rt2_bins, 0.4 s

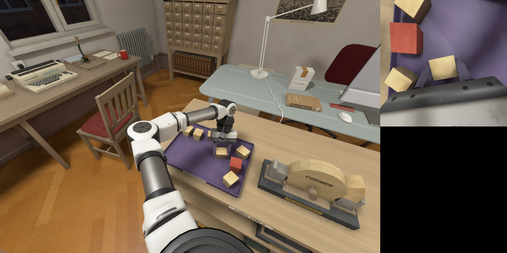R 719 -4 25, -33 -6 -94, -20 98 0, 52. Base. Camera 250 22 618, 70 19 -68, 26 -97 0

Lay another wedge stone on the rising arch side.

0 128 128 139 128 128 128 168 128 128 128
